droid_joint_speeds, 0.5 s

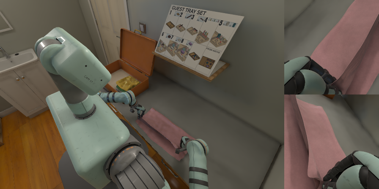R joints 6 43 -24 117 71 -79 19, 343 -198 49, -16 2 -99, 74 67 -11, 0, tips 13 36 103, 17 47 106, 4 43 104. L joints 9 38 -39 126 57 -96 72, 296 135 49, -31 -10 -94, -93 26 28, 0, tips 12 -33 106, 18 -43 106, 6 -42 107. Torso joints 328. Base. Camera 4 -319 836, 41 56 -72, 76 -64 -7

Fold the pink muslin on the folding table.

[-0.16, -0.03, -0.02, -0.01, -0.14, 0.16, -0.14, 1.00, 0.000, 0.000, 0.000, 0.001, -0.003, -0.001, 0.000, 0.000, 0.000, -0.15, -0.01, -0.08, -0.02, -0.27, 0.20, -0.09, 1.00, 0.000, 0.000, 0.000, 0.000, 0.000, 0.000, 0.000, 0.000, 0.000, 0.000, 0.000, 0.000, 0.000]
